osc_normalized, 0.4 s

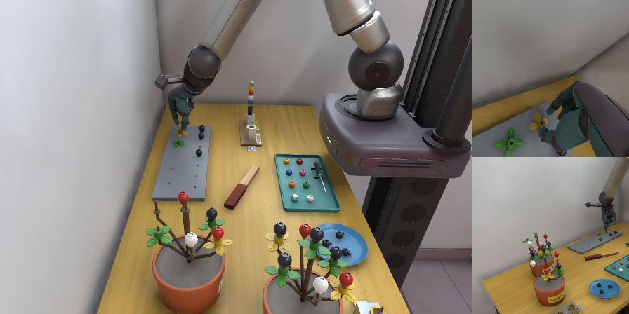R 522 -123 45, 0 0 -100, 58 -81 0, 13, tips 15 27 124, 15 67 125, 6 44 74, -10 40 66, -22 39 60. Camera 382 782 522, -2 -84 -54, -100 0 3

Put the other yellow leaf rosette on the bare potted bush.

[0.001, 0.001, -0.060, -0.001, 0.001, 0.007, 0.73, 0.000, 0.000, 0.000, 0.000, 0.000, 0.000, 0.000, 0.000, 0.000, 0.000, 0.000, 0.000, 0.000, 0.000, 0.000]
